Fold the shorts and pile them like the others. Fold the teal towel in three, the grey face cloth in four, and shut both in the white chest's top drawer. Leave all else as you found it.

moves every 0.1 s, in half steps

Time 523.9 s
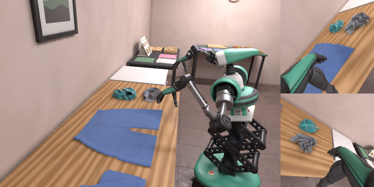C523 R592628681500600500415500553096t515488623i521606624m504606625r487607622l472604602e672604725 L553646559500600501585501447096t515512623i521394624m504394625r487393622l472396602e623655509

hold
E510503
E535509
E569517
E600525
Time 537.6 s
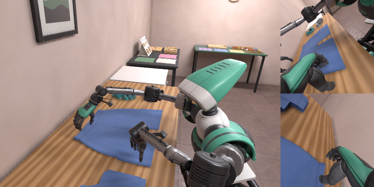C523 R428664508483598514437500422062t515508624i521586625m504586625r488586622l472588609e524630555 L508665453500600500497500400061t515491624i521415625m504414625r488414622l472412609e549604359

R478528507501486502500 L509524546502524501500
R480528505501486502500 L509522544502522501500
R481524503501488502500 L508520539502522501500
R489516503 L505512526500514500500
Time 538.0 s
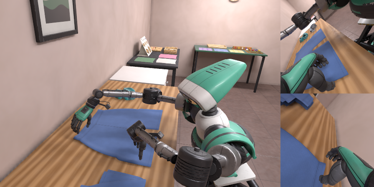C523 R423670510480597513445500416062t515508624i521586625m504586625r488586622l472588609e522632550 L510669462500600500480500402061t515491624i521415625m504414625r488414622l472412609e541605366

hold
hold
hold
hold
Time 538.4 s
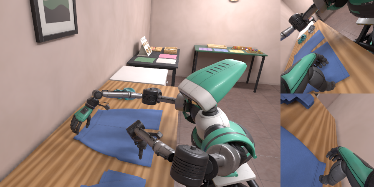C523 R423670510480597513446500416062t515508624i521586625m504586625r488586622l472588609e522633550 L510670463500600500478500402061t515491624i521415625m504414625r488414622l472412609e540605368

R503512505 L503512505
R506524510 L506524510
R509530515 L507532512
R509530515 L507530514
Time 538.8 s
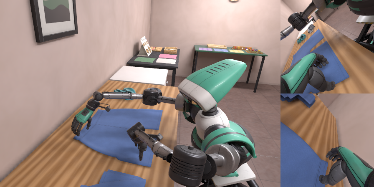C523 R423674511480597513446500416062t515508624i521586625m504586625r488586622l472588609e523635552 L511674465500600500478500402061t515491624i521415625m504414625r488414622l472412609e538606369

R511528513 L507530514
R509528513 L505528512
R506518508499498502500 L504518507
hold
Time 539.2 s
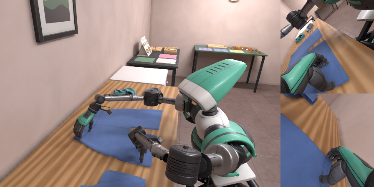C523 R425680514479597513446500416062t515508624i521586625m504586625r488586622l472588609e525638555 L512679467500600500478500402061t515491624i521415625m504414625r488414622l472412609e536608371

L500500500
hold
R501498498 L500500500
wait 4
L500500500
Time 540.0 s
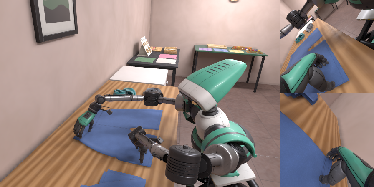C523 R425680514479597513447500415062t515508624i521586625m504586625r488586622l472588609e525638555 L512680467500600500478500402061t515491624i521415625m504414625r488414622l472412609e536608371

R500502500 L500502500
R500504500 L500506500
R500506500 L500506500
R498506501 L500506500
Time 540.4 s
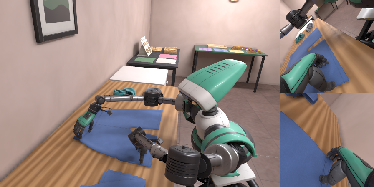C523 R425681514479597513447500415062t515508624i521586625m504586625r488586622l472588609e525638555 L512681467500600500478500402061t515491624i521415625m504414625r488414622l472412609e536608371

R498506501 L502506501
R499506502 L502506501
R499506502 L502506499
R499506502 L500506500
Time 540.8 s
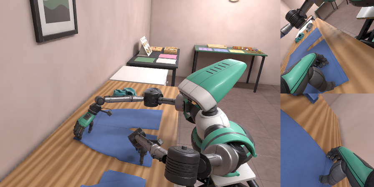C523 R425682514479597513447500415062t515508624i521586625m504586625r488586622l472588609e525639555 L512682467500600500478500402061t515491624i521415625m504414625r488414622l472412609e536608371

R498506499 L500506500
R500506500 L500506500
R499506502 L500506500
R499506502 L500506500
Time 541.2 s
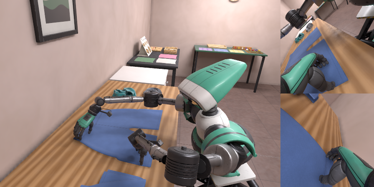C523 R424683514479597513447500415062t515508624i521586625m504586625r488586622l472588609e525639555 L512683467500600500478500402061t515491624i521415625m504415625r488414622l472412609e535609371

R498506501
R498506501
R498508501
hold
hold
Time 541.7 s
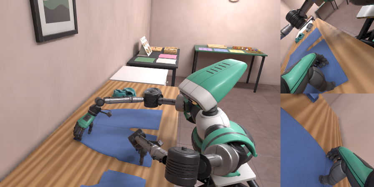C523 R424684514479597513447499415063t515508624i521585625m504586625r488586622l472588609e524640554 L512683467500600501478501402061t515491624i521415625m504415625r488414622l472412609e535609371

Rt500503500i500497500m500497500r500497500l500496500 Lt500498500i500503501m500503501r500503500l500504500
Rt500505500i500495500m500495500r500495500l500494500 Lt500495500i500505500m500505500r500505500l500506500
R498508501i500495500m500495500r500495500l500495500 Lr500505500l500505500
Rt500505500i500495500m500495500r500495500l500495500 Lt500496500i500504500m500505500r500505500l500505500
Ri500495500m500495500r500495500l500494500 Lt500496500i500505500m500505500r500505500l500506500
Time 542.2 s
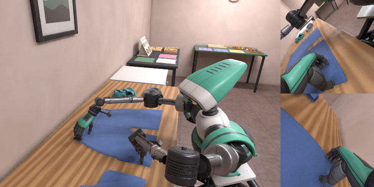C523 R424684514479597513447499416057t515509624i521582625m504580625r488580622l472581609e524640554 L512683467500600501478501402054t515487624i521418625m504418625r488420622l472419609e535609371

Rt500505500i500495500m500495500r500495500 Lt500496500r500505500
Rt500505500i500495500m500495500r500495500l500495500 Lt500496500i500505500m500505500r500505500l500505500
R499508502t500506500i500495500m500495500r500495500l500495500 L501508498t500496500i500505500m500505500r500505500l500505500
Ri500495500m500495500r500495500l500494500 Lt500496500i500505500m500505500r500505500l500505500
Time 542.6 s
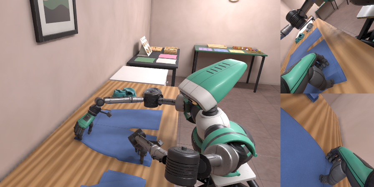C523 R424684514479597513447499416051t516510624i521578625m504574625r488574622l472574609e524640554 L512683467500600501479501402046t515483625i521422625m504422625r488427622l472426609e535609371

Rt499506500i500495500m500495500r500495500l500495500 L501506496t500495500i500505500m500505500r500505500l500505500
Rt499506500i500495500m500495500r500495500l500495500 Lt500495500i500505500m500505500r500505500l500505500
R498508499501500498500t500506500i500495500m500495500r500495500l500495500 Lt500495500i500505500m500505500r500505500l500505500
Rt500507500i500495500m500495500r500495500l500495500 Lt500495500i500506500m500505500r500505500l500505500
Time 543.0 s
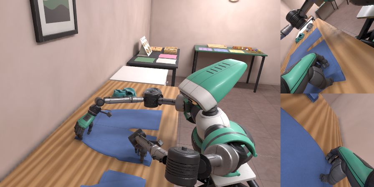C523 R424684514479597513446499416044t515512624i521575626m504568625r488568622l472568609e524640554 L512683467500600501479501402039t514479625i521425626m504425625r488432622l472432609e535609371

R499510502t500507500i500494500m500495500r500495500l500495500 Lt501495500i500506500m500505500r500505500l500505500
Rt500507500m500495500r500495500l500495500 Lt501495500i501506500m500505500r500505500l500505500
Rt500507500i501494500m500494500r500495500l500495500 Lt501494500i501507500m500506500r500505500l500505500
R499508502t500508500i501493500m500494500r500495500l501495500 Lt500494500i500507500m500506500r500505500l500505500
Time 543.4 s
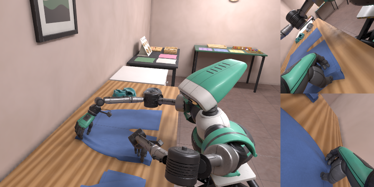C523 R424684514479597512446499416033t515518625i520571626m504561626r488561622l472561609e524640554 L512683467500600501479501402028t515473625i521429626m504430626r488439622l472439609e535609371

Rt500508500i501493500m500494500r500495500l501495500 Lt500494500i500503500m500506500r500505500l500505500
R499510502t500508499i500492499m500494499r500495500l500495500 Lt500494500i500502499m500506500r500505500l500505500
Rt500508499i500492499m500494499r500494500l500495500 L499506498t500493500m500506500r500505500l500505500
Rt500507500i500493500m500494500r500494500l500495500 Lt500492499m500506499r500505500l500505500
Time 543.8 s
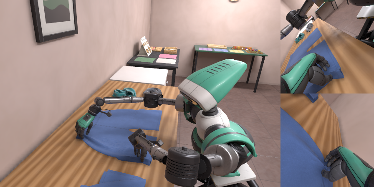C523 R424684514479597512447499415018t515526624i521564626m504554625r488554622l472555609e524640554 L512683467500600501479501402021t514469626i521429626m504436626r488446622l472445609e535609371

Rt500506500i500494500r500494500l500495500 Lt501495499m500507499r500505500l500505500
Rt500507500i500493500m500495500r500495500l500496500 L500506500t501488497i500505499m501503499r500494500l500495500
Rt500508499i500492499m500495499 Lt503475491i500513497m501504498l500491500
Rt501509499i500491499 Lt505464483i499520494m501507496
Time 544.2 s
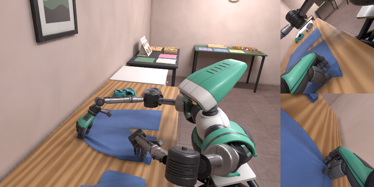C523 R424683514479597512447499415010t514530625i521560627m504550626r488548622l472550609e524640554 L512683467500600500479500402012t514464625i521431625m504441625r488446622l472446609e535609371

Rt501504499i500491499 L500506500t506466481i499520493m500509495r500498500
Rt502518495i499490497m500495498 Lt505473484m500510496
Rt504532487i499483492m501491495
Rt506542479i499480489m502488493 L499506502r500501500l500501500
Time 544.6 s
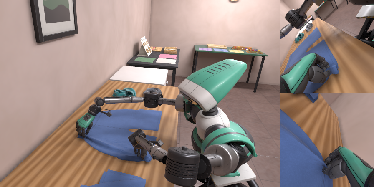C523 R424684514479597512447499415002t514534625i521553626m504549626r488547622l472549609e524640554 L512683467500600500478500402000t515454621i520438624m504441625r488442622l472440609e535609371

R499508502t506540480 Li500515495
L500506500t505473484
Ri500481491
R498510501
Lm501510496
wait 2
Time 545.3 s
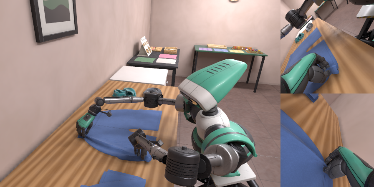C523 R424684514479597513446500416000t513535624i520552625m502549626r488547622l472549609e524640554 L512683467500600500479500402000t515454621i521438624m505441625r488443622l472441609e535609371

L500508500
hold
hold
L500506500
hold
hold
R500508500
hold
R498510501
hold
Rt506539480
L500508500i499515494
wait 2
L500506500
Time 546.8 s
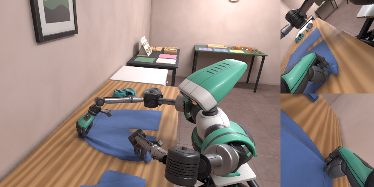C523 R424684514479597513447500415000t513535624i520552625m502549626r488547622l472549609e524640554 L512683467500600500479500402000t515454621i521438624m505441625r488443622l472441609e535609371

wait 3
R500508500
L500508500
R498510501
Ri499480490
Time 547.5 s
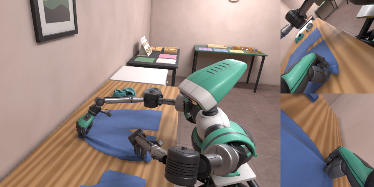C523 R424684514479597513447500415000t513535624i520552625m502549626r488547622l472549609e524640554 L512683467500600500479500402000t515454621i521438624m505441625r488443622l472441609e535609371

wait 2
R500510500
R500504500 L500500500
R500494500 L501486502
R499482502t506539480 L501470504500502500500
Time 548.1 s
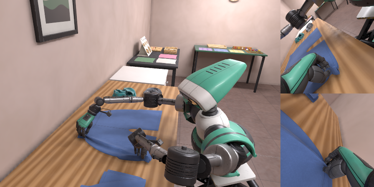C523 R424683514480597513447500416000t514535624i521552625m502549626r488547622l472549609e524640554 L512681467500600500478500402000t515454621i521438624m505441625r488443622l472441609e535609371

R501472502 L502458507
R503468503 L504456509
R501470502500502500500 L505458514
R501470504498502499500 L504460516
